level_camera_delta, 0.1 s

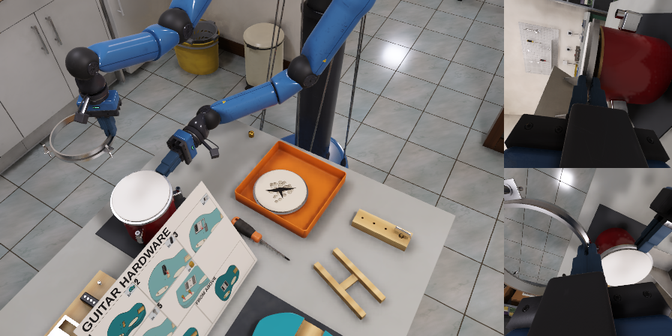R -415 846 822, 0 100 0, 100 0 2, 3. L -284 952 758, -54 11 -84, 5 99 10, 8. Base. Camera 1100, -3 78 63, 100 3 0

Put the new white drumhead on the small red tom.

R500499500500500501497 L500507501496500502492 B500500500
